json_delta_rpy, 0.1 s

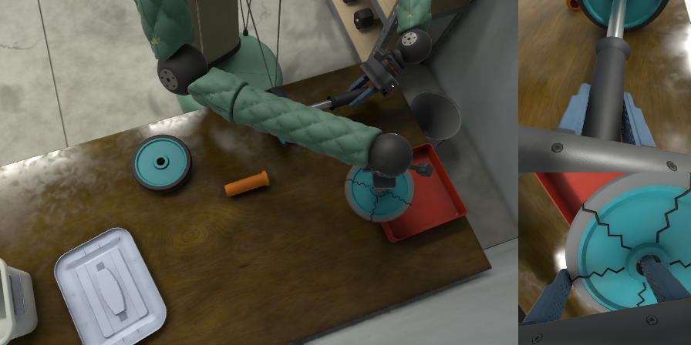R 831 -66 135, -1 29 -96, 79 -58 -19, 79. L 620 40 76, -4 -83 -56, -90 28 -34, 34. Base. Camera 891 -505 1039, -24 20 -95, 59 81 2

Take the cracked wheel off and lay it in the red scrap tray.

{"right": {"position": {"x": 11.4, "y": 19.6, "z": -3.8}, "rotation": {"roll": -2.3, "pitch": 0.0, "yaw": 0.6}, "grip": 0.70}, "left": {"grip": 0.22}}
